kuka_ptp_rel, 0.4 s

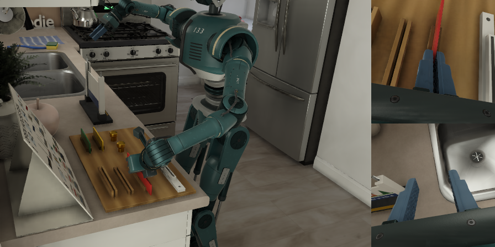R joints 92 106 -75 132 -103 60 32, 406 -416 276, 75 0 -66, 0 -100 0, 43. L joints 49 53 -41 46 -68 98 -106, 488 409 46, 0 -77 -64, -100 0 0, 3. Torso joints 478. Base. Camera 880 1464 696, -42 -81 -40, -90 44 6

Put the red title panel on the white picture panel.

L: PTP_REL {A1 -0.94, A2 4.09, A3 2.07, A4 13.60, A5 3.36, A6 -1.77, A7 10.84}
L: GRIP(0.3)
